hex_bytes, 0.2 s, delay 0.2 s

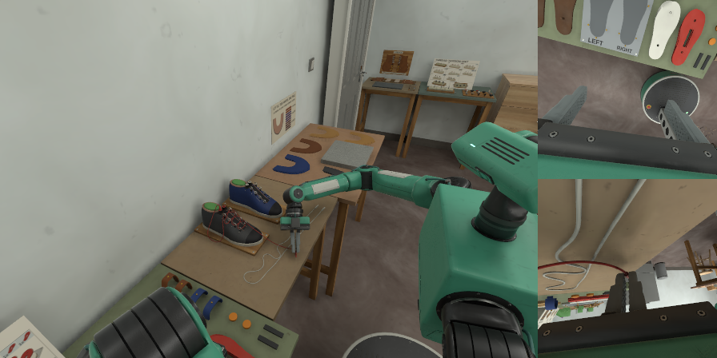R 86 786 722, 0 67 -75, 100 0 0, 5. L -103 449 118, 0 100 0, 40 0 91, 110. Base. Camera 817, -1 54 84, 100 2 0

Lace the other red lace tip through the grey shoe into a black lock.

84994166C76A99E6DCFFF8017F9804800800800000800800800
